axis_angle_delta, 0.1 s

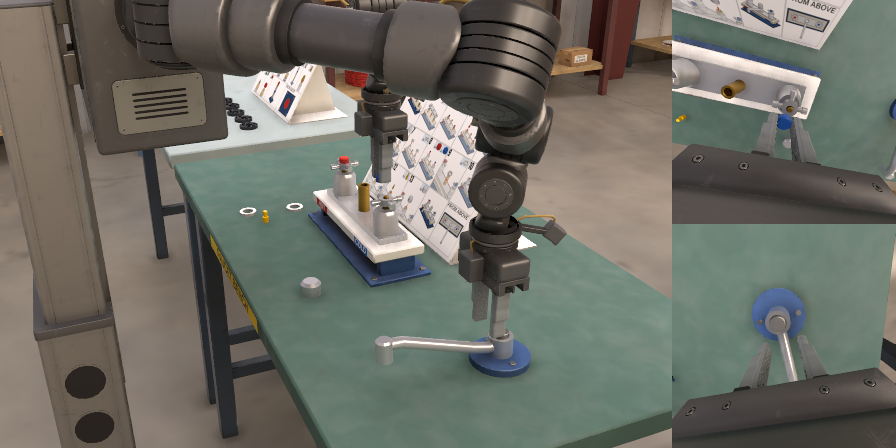R 439 -382 936, 0 0 -100, -1 -100 0, 37. L 427 -33 1041, 0 1 -100, 1 -100 -1, 19. Base. Camera -68 -1150 1505, 31 85 -42, 94 -35 -2

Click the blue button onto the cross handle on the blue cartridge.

right position: 0.0 0.1 0.0
left position: 0.5 -0.8 -0.6; rotation: -0.77 -0.62 0.13 0.3; gripper: 0.0
base: 0.0 0.0 0.0
